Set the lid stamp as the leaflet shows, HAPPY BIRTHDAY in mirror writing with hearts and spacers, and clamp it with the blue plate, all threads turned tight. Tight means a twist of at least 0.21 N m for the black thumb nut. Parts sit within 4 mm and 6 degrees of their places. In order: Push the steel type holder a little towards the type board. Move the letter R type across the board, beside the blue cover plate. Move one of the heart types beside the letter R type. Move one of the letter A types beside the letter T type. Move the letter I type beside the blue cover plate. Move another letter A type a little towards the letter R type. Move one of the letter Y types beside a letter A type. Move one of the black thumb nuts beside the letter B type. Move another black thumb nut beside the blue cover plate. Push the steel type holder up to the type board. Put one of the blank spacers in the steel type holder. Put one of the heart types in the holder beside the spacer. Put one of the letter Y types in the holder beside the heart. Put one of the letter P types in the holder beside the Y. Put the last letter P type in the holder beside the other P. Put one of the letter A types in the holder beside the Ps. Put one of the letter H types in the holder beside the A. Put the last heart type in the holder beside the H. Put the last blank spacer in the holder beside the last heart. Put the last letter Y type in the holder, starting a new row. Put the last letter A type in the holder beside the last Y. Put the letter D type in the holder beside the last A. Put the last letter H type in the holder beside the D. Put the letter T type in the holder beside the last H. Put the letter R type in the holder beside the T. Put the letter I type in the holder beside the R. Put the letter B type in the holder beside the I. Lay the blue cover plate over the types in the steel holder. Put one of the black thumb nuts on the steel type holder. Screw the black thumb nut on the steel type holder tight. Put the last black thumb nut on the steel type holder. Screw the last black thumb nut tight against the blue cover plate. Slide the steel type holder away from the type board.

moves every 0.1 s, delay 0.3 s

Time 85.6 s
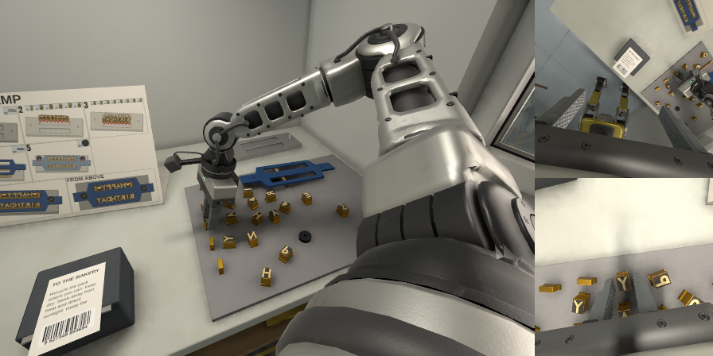C535 R464601345477597488454500589028e541517344 L428505288500600500558500581110e441475221 E445535

R513492499501500499500
R526495500501500498500
R540495499502500497500
R549496498502499496500
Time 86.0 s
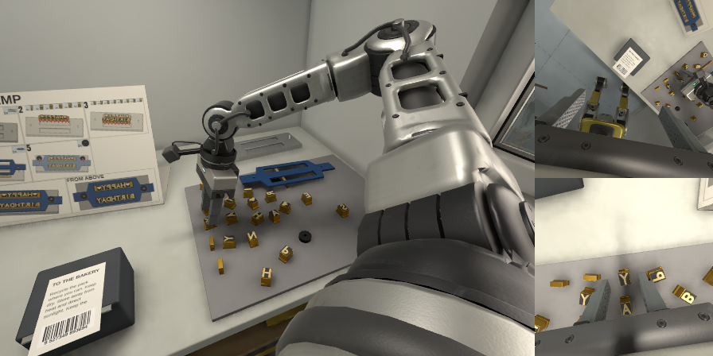C535 R464595345477597488454500589042e544517343 L428505288500600500558500581110e441475221 E445535

R551498497502499496500e548571480
R552500497502499495500e540578472
R556501498502499495500e531568465
R557501498502499495500e526554461
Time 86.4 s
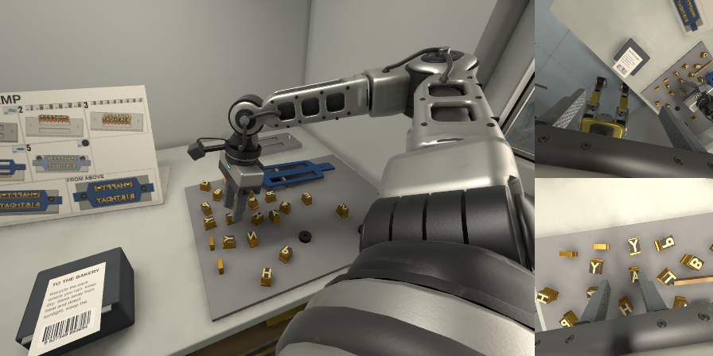C535 R477593345480598490454499589042e561528339 L428505288500600500558500581110e441475221 E445535

R558502498503500494500e526534460
R557501498503500494500e528513461
R557500498502499495500e527506460
R557501498502499495500e522510459
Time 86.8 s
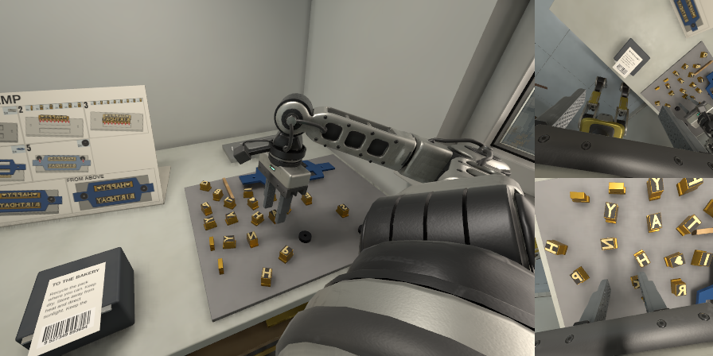C535 R500592343485599493452499588042e576558324 L428505288500600500558500581110e441475221 E445535

R557503498502499495500e518511458
R554506498502499494500
R551509498502499495500
R540509499502499496500
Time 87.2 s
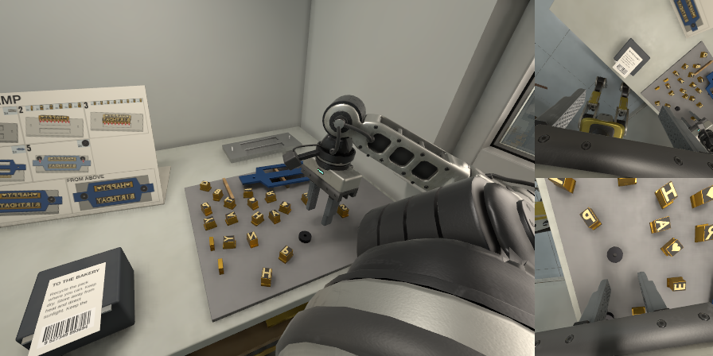C535 R524593342492600496452499588042e587565307 L428505288500600500558500581110e441475221 E445535

R527506499
R514503500501500498500
hold
hold
